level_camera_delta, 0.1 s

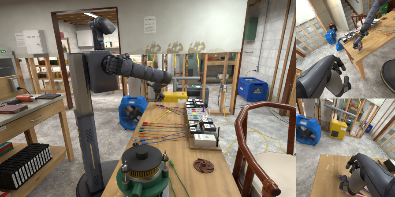R 69 495 1484, -22 96 16, 59 0 80, 11, tips 17 28 106, 17 66 108, 6 44 74, -10 40 66, -21 39 60. L -161 260 1738, -9 96 -26, -95 0 31, 8, tips 17 -31 106, 18 -63 108, 6 -43 74, -10 -41 66, -22 -39 59. Base. Camera 532, -1 30 96, 100 3 0

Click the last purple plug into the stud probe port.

R497500489500502500500t500500500i500500500m500500500r500500500l500500500 L500500500500500500501t500500500i500500500m500500500r500500500l501500499 B500500500
